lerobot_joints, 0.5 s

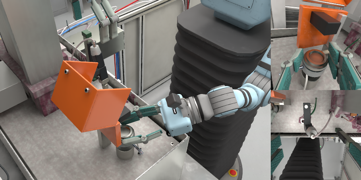R joints 104 -12 11 3 -115 13, 534 -100 271, 0 0 -100, 0 -100 0, 120. L joints 25 1 96 41 -58 158, 589 93 101, 78 -54 -30, -50 -84 22, 48. Torso joints 464. Camera 850 417 626, -48 -54 -69, -75 66 0
{"right_j1.pos": 104.5, "right_j2.pos": -12.1, "right_j3.pos": 10.9, "right_j4.pos": 3.3, "right_j5.pos": -115.0, "right_j6.pos": 13.2, "right_grip.pos": 100, "left_j1.pos": 24.8, "left_j2.pos": 1.2, "left_j3.pos": 95.8, "left_j4.pos": 40.9, "left_j5.pos": -58.4, "left_j6.pos": 158.3, "left_grip.pos": 40, "t1.pos": 463.9}

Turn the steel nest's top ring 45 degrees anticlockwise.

{"right_j1.pos": 106.4, "right_j2.pos": -12.2, "right_j3.pos": 6.9, "right_j4.pos": 3.7, "right_j5.pos": -112.9, "right_j6.pos": 13.1, "right_grip.pos": 100, "left_j1.pos": 22.6, "left_j2.pos": -2.7, "left_j3.pos": 99.8, "left_j4.pos": 31.1, "left_j5.pos": -57.4, "left_j6.pos": 163.8, "left_grip.pos": 35, "t1.pos": 463.9}
